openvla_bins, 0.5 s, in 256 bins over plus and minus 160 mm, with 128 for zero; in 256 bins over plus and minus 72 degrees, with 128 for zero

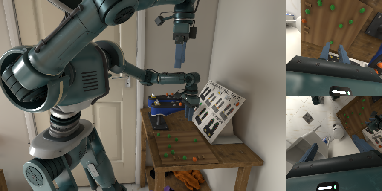R 126 -116 653, -2 95 32, 28 -30 91, 110. L 240 114 1009, -2 95 31, -22 -31 93, 28. Base. Camera 583, 2 -95 -32

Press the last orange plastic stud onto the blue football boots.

128 128 128 128 128 128 255 130 196 62 128 134 130 65 128 128 128
